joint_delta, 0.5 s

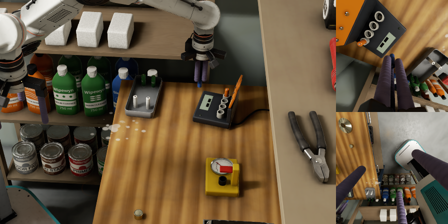R joints 128 19 90 100 87 118 -137, 432 48 354, 0 0 -100, 0 -100 0, 116. L joints 138 15 -59 92 52 -68 -62, 426 692 138, -1 0 -100, -10 -100 1, 12. Torso joints 723. Camera 1459 -375 1302, -56 50 -67, 66 75 1

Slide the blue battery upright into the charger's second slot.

R500501500501500500500500 L406586548298514436589488
